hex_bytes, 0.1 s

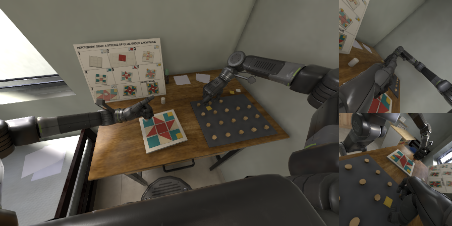R 217 448 413, 2 100 -5, -90 0 -43, 20, tips 17 22 106, 17 71 108, 7 43 74, -10 40 66, -21 39 59. L -60 372 273, 83 -5 -56, -55 13 -83, 0, tips 54 -100 78, 23 -47 56, 6 -37 54, -12 -35 50, -28 -38 61. Base. Head -10 52. Camera 1472, 0 79 61, 100 0 0

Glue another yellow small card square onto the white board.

7F880484E800800800CB3800800800800800800800800800800800800800800800800800800800800800FFF800800800800800800800800800800800800800800800800800800800800
